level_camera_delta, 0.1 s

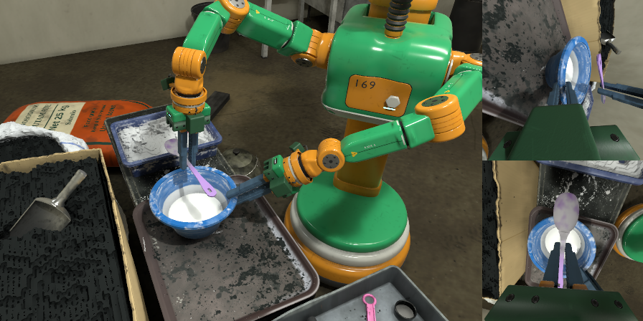R -117 547 664, -9 99 -6, 85 11 52, 10. L -13 605 615, -82 56 6, -56 -83 5, 12. Camera 1118, 0 63 77, 100 0 0

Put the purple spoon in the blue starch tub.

R487502530501482500490 L500501500500500499488
